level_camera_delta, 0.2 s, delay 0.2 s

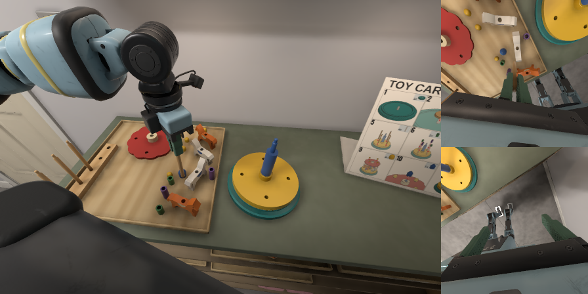R 303 124 5, 0 100 0, 92 0 -39, 110. L -104 302 290, -1 100 0, 61 1 -79, 9. Base. Head 23 46. Camera 488, 0 72 70, 100 0 0

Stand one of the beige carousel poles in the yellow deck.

R500500500 L607496464500500499491
